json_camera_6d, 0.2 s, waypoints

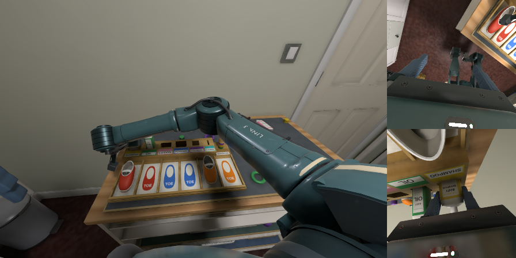R -260 59 560, -9 16 98, -99 7 -10, 48. L -342 119 188, 0 81 59, 90 -25 34, 110. Base. Camera 459, 0 -81 -59
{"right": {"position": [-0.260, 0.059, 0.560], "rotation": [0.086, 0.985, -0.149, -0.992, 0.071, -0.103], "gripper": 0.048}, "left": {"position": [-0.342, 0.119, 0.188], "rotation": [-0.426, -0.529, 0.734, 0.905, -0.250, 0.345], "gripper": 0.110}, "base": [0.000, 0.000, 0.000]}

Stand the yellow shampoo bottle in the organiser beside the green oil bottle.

{"right": {"position": [-0.260, 0.059, 0.560], "rotation": [0.080, 0.986, -0.150, -0.993, 0.066, -0.095], "gripper": 0.058}, "left": {"position": [-0.342, 0.119, 0.188], "rotation": [-0.426, -0.529, 0.734, 0.905, -0.249, 0.345], "gripper": 0.110}, "base": [0.000, 0.000, 0.000]}
